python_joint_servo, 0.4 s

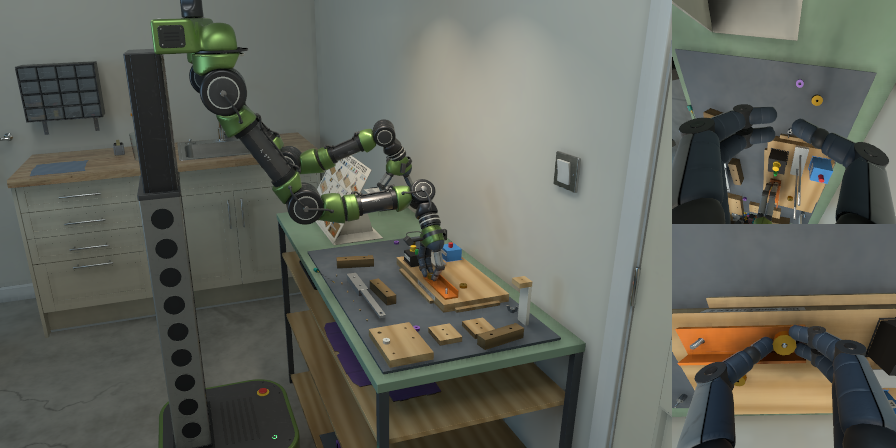R joints 6 25 71 -39 -88 -102, 624 -348 56, 0 0 -100, -7 100 0, 19, tips 0 -20 143, 12 14 145, -12 19 146. L joints -21 33 80 -11 -84 -160, 646 14 179, -15 0 -99, 99 1 -15, 15, tips 0 16 130, 12 -15 131, -12 -16 130. Torso joints 705. Base. Camera -39 -1781 778, 24 91 -34, 96 -27 -3
right.servo_j([0.105, 0.440, 1.235, -0.684, -1.533, -1.773])
right.gripper.move(0.019)
right.move_thumb(0.000, -0.020, 0.143)
right.move_index(0.012, 0.014, 0.145)
right.move_middle(-0.012, 0.019, 0.146)
left.servo_j([-0.374, 0.576, 1.398, -0.198, -1.462, -2.788])
left.gripper.move(0.015)
left.move_thumb(0.000, 0.016, 0.130)
left.move_index(0.012, -0.015, 0.131)
left.move_middle(-0.012, -0.016, 0.130)
torso.move(0.705)
base.move(0.000, 0.000, 0.000)

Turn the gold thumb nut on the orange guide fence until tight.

right.servo_j([0.124, 0.372, 1.339, -0.590, -1.335, -2.107])
right.gripper.move(0.018)
right.move_thumb(0.000, -0.022, 0.144)
right.move_index(0.012, 0.015, 0.145)
right.move_middle(-0.012, 0.017, 0.146)
left.move_index(0.012, -0.016, 0.130)
